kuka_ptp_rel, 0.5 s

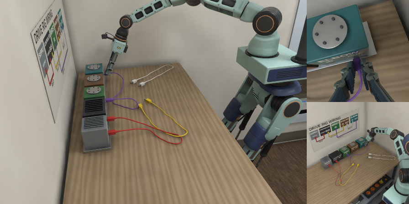R joints 41 70 35 55 -30 40 -14, 744 -291 60, 43 1 -90, 0 -100 -1, 15. Torso joints 383. Base. Camera 736 1088 649, -14 -85 -51, -98 19 -3

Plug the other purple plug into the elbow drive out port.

PTP_REL {A1 -0.91, A2 2.50, A3 0.79, A4 -3.78, A5 0.26, A6 -0.65, A7 -1.67}
GRIP(0.0)
SET_base({forward -0.4, left 0.1, turn_left -0.03})
